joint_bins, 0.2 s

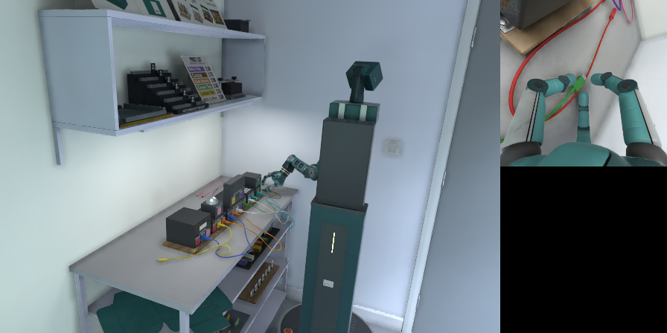R joints -48 39 56 41 -96 13, 373 529 871, 8 74 -67, 90 25 37, 29, tips 0 -23 153, 19 11 153, -20 11 152. Torso joints 675. Base. Camera -1652 -197 1671, 88 37 -30, 39 -92 4

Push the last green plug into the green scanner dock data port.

125 126 129 128 131 130 50 128 128 128 128 128 128 128 128 128 128 128 128 128
